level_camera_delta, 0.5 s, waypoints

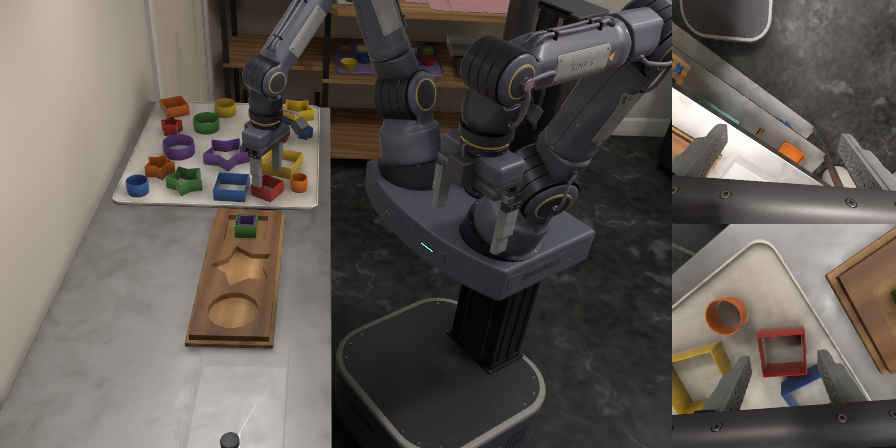R -115 774 1218, 0 100 0, -48 0 -88, 65. L 208 541 747, 0 100 0, 54 0 -84, 110. Base. Camera 833, 3 60 80, 100 -4 0

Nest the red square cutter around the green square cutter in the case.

R500525502499501500500 L500500500 B500500500
